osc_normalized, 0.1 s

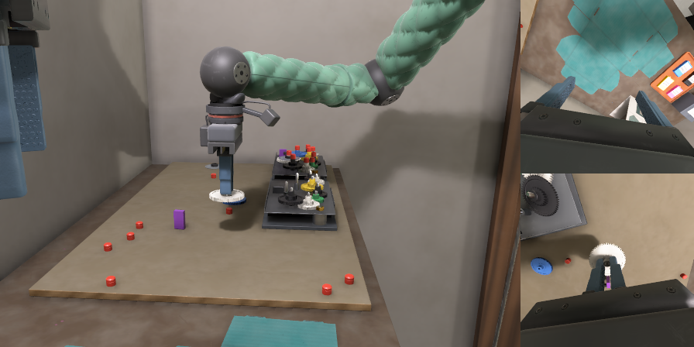R 472 -491 908, 1 0 -100, 42 91 1, 11. L 739 -13 1094, 0 0 -100, 0 100 0, 110. Base. Camera 693 296 1153, -33 -91 -26, -94 34 0

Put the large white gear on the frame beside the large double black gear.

[-0.133, -0.060, 0.014, 0.000, 0.000, 0.000, 1.00, -0.002, 0.002, 0.001, 0.000, 0.000, 0.000, -1.00, 0.000, 0.000, 0.000]
